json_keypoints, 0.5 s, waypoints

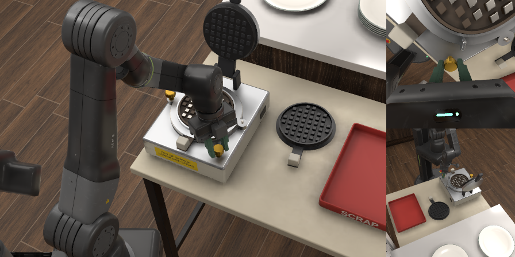R 367 -268 867, -13 -9 -99, 55 -84 0, 29. Base. Camera -493 -367 2047, 61 11 -78, 6 -99 -9
{"arm": {"points": [382.9, -257.3, 985.8, 353.4, -247.3, 867.4, 380.2, -288.3, 867.4]}, "base": [0.0, 0.0, 0.000]}

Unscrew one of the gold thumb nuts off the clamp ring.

{"arm": {"points": [384.7, -255.5, 984.2, 348.9, -239.7, 866.1, 385.1, -294.8, 866.1]}, "base": [0.0, -0.1, 0.000]}
